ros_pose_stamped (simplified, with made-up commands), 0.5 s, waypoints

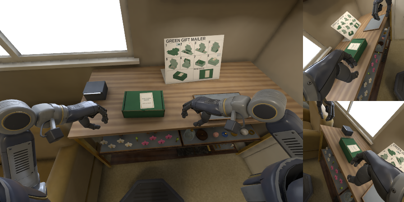R 356 -178 178, 2 20 -98, 75 64 14, 37, tips 15 21 124, 24 72 125, 6 72 125, -9 40 66, -22 39 59. L 356 184 178, 2 -19 -98, -76 64 -14, 16, tips 15 -31 124, 23 -62 125, 6 -62 125, -10 -40 66, -21 -39 59. Base. Head -3 50. Camera 107 -5 598, 64 -3 -76, -5 -100 0
right_pose: {position: {x: 0.3561, y: -0.1776, z: 0.1777}, orientation: {x: -0.412, y: -0.906, z: -0.095, w: 0.033}}
right_gripper: {position: 0.0365}
right_thumb: {thumb_x: 0.0149, thumb_y: 0.0209, thumb_z: 0.1242}
right_index: {index_x: 0.0235, index_y: 0.0724, index_z: 0.1249}
right_middle: {middle_x: 0.0062, middle_y: 0.0724, middle_z: 0.1250}
right_ring: {ring_x: -0.0095, ring_y: 0.0399, ring_z: 0.0661}
right_little: {little_x: -0.0215, little_y: 0.0394, little_z: 0.0592}
left_pose: {position: {x: 0.3559, y: 0.1839, z: 0.1781}, orientation: {x: 0.417, y: -0.904, z: 0.092, w: 0.033}}
left_gripper: {position: 0.0162}
left_thumb: {thumb_x: 0.0147, thumb_y: -0.0308, thumb_z: 0.1240}
left_index: {index_x: 0.0232, index_y: -0.0619, index_z: 0.1253}
left_middle: {middle_x: 0.0061, middle_y: -0.0621, middle_z: 0.1253}
left_ring: {ring_x: -0.0099, ring_y: -0.0403, ring_z: 0.0656}
left_little: {little_x: -0.0209, little_y: -0.0394, little_z: 0.0592}
base: {forward: 0.0000, left: 0.0000, turn_left: 0.000}
head: {pan: -0.053, tilt: 0.871}

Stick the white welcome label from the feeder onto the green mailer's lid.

right_pose: {position: {x: 0.3576, y: -0.1777, z: 0.1771}, orientation: {x: -0.412, y: -0.906, z: -0.090, w: 0.033}}
right_gripper: {position: 0.0369}
right_thumb: {thumb_x: 0.0149, thumb_y: 0.0207, thumb_z: 0.1242}
right_index: {index_x: 0.0235, index_y: 0.0725, index_z: 0.1249}
right_middle: {middle_x: 0.0062, middle_y: 0.0730, middle_z: 0.1250}
right_ring: {ring_x: -0.0095, ring_y: 0.0398, ring_z: 0.0661}
right_little: {little_x: -0.0214, little_y: 0.0395, little_z: 0.0590}
left_pose: {position: {x: 0.3573, y: 0.1840, z: 0.1770}, orientation: {x: 0.417, y: -0.904, z: 0.091, w: 0.035}}
left_gripper: {position: 0.0166}
left_thumb: {thumb_x: 0.0142, thumb_y: -0.0308, thumb_z: 0.1243}
left_middle: {middle_x: 0.0061, middle_y: -0.0619, middle_z: 0.1255}
left_ring: {ring_x: -0.0100, ring_y: -0.0402, ring_z: 0.0657}
left_little: {little_x: -0.0214, little_y: -0.0395, little_z: 0.0586}
base: {forward: 0.0002, left: 0.0001, turn_left: 0.000}
